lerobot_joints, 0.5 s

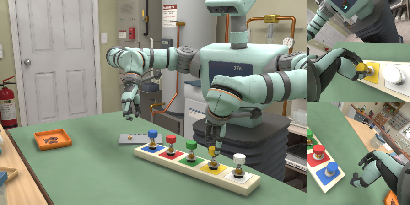R joints 86 64 -66 113 88 -72 80, 536 -105 979, -5 17 -98, 96 29 0, 15, tips 14 20 91, 14 59 92, 5 37 62. L joints 90 59 -77 81 164 -103 -61, 498 170 944, 0 0 -100, 65 76 0, 25, tips 13 -20 104, 20 -58 105, 4 -57 105. Torso joints 205. Base. Camera 1191 575 1263, -72 -65 -23, -67 74 0
{"right_j1.pos": 86.2, "right_j2.pos": 64.0, "right_j3.pos": -66.1, "right_j4.pos": 112.8, "right_j5.pos": 88.3, "right_j6.pos": -72.0, "right_j7.pos": 80.5, "right_grip.pos": 19, "right_thumb_x.pos": 13.7, "right_thumb_y.pos": 20.1, "right_thumb_z.pos": 90.6, "right_index_x.pos": 14.2, "right_index_y.pos": 58.8, "right_index_z.pos": 91.9, "right_middle_x.pos": 5.5, "right_middle_y.pos": 37.0, "right_middle_z.pos": 61.9, "left_j1.pos": 89.9, "left_j2.pos": 58.8, "left_j3.pos": -76.6, "left_j4.pos": 81.4, "left_j5.pos": 163.7, "left_j6.pos": -102.7, "left_j7.pos": -60.9, "left_grip.pos": 31, "left_thumb_x.pos": 13.0, "left_thumb_y.pos": -20.1, "left_thumb_z.pos": 104.5, "left_index_x.pos": 20.0, "left_index_y.pos": -58.2, "left_index_z.pos": 105.5, "left_middle_x.pos": 4.4, "left_middle_y.pos": -57.4, "left_middle_z.pos": 105.2, "t1.pos": 204.9, "forward.pos": 0.0, "left.pos": 0.0, "turn_left.pos": 0.0}

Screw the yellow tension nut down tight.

{"right_j1.pos": 86.3, "right_j2.pos": 64.0, "right_j3.pos": -66.1, "right_j4.pos": 112.8, "right_j5.pos": 88.3, "right_j6.pos": -72.0, "right_j7.pos": 80.5, "right_grip.pos": 19, "right_thumb_x.pos": 13.9, "right_thumb_y.pos": 19.3, "right_thumb_z.pos": 90.9, "right_index_x.pos": 14.2, "right_index_y.pos": 58.4, "right_index_z.pos": 91.8, "right_middle_x.pos": 5.5, "right_middle_y.pos": 36.8, "right_middle_z.pos": 61.4, "left_j1.pos": 87.0, "left_j2.pos": 70.5, "left_j3.pos": -76.2, "left_j4.pos": 97.8, "left_j5.pos": 144.8, "left_j6.pos": -69.9, "left_j7.pos": -38.4, "left_grip.pos": 42, "left_thumb_x.pos": 12.6, "left_thumb_y.pos": -15.8, "left_thumb_z.pos": 104.5, "left_index_x.pos": 20.0, "left_index_y.pos": -62.2, "left_index_z.pos": 105.5, "left_middle_x.pos": 4.4, "left_middle_y.pos": -62.1, "left_middle_z.pos": 105.3, "t1.pos": 204.8, "forward.pos": 0.1, "left.pos": 0.0, "turn_left.pos": 0.0}
